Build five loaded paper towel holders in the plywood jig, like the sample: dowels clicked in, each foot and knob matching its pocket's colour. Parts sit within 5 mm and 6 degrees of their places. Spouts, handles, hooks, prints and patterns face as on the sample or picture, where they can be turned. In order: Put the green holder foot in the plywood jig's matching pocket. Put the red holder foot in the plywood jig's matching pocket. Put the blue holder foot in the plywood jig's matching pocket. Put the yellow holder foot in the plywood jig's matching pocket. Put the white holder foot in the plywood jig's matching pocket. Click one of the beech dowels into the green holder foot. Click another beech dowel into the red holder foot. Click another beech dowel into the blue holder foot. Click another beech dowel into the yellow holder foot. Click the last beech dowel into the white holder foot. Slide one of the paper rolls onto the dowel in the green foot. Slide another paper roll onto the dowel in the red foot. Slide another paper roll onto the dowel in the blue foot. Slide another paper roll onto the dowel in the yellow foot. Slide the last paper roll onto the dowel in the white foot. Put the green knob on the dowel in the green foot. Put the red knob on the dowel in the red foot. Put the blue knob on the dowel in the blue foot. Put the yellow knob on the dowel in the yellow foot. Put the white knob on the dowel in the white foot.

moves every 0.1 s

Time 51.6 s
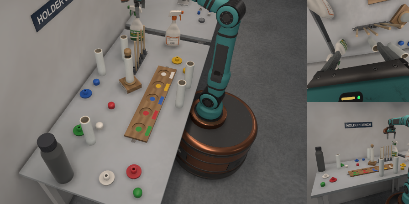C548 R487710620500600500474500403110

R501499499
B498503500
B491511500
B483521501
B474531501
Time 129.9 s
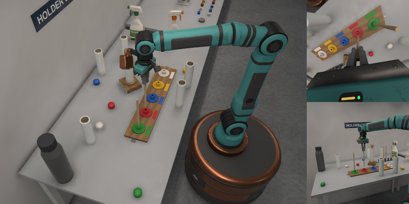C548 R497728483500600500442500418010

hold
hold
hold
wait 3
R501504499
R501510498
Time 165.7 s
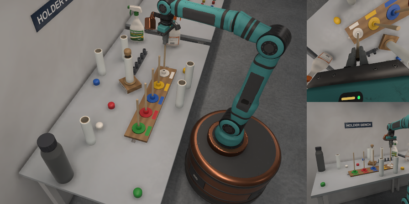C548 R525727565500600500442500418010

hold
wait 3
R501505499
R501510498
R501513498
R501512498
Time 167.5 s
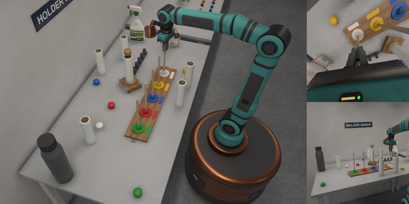C548 R525740565500600500443500418010

R501509499
R501504499
R501500499
R501497499
R501496499
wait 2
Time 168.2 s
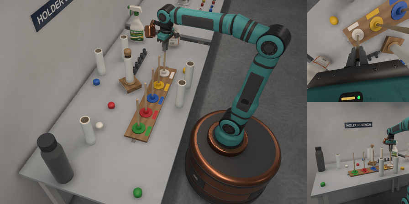C548 R525739565500600500442500418010

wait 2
R501499499
R501501499
hold
R501500499500500500521
hold
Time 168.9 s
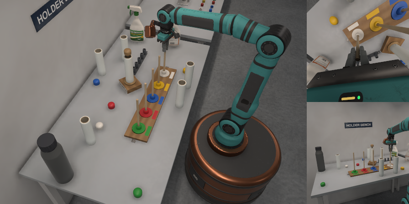C548 R525740565500600500442500418024

hold
hold
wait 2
R501489500
R500478500
R500465500
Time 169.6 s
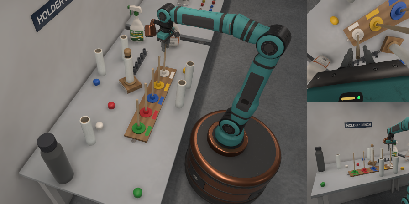C548 R525737565500600500442500418031

R498459499500502500500
R488463499500506500500
R475472500500511500500
R458486500500516500500
R445496500500520500540
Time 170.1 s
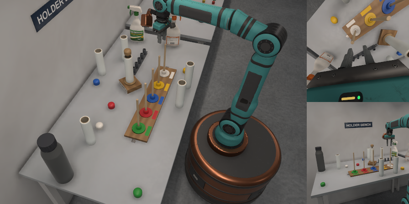C548 R517723565500600500434500425031

R438502500500521500500
R435504500500522500500
R436504501500522500500
R436505501500522501500
R436505500500522501500
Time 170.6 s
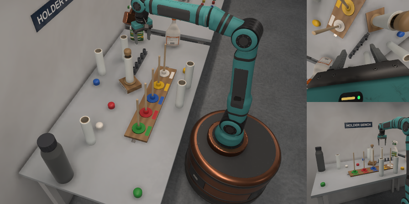C548 R488725566501600500413501451071

R436504500500522501500
R435504500500522501500
R435504501500522500500
R435505500500522500500
R436505500500521500500
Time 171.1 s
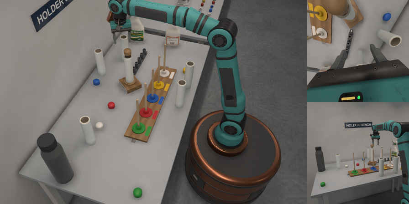C548 R459727567501600500401501484071

R436505500500521501500
R437504500500521501500
R439506501500521501500
R444510500500520500500
R459515500500516500500
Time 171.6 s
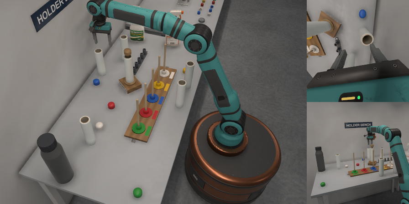C548 R431730567500600500401500516071

R476518500500511500500
R491514500500506501500
R498509499
R500504499
hold
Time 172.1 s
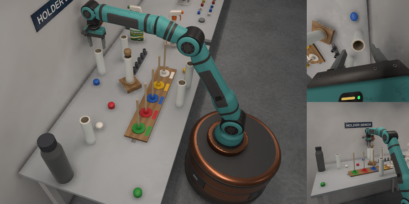C548 R425737567500600500404500526071

hold
hold
R501510499
R500521499
R500531499
R500532500500500500481
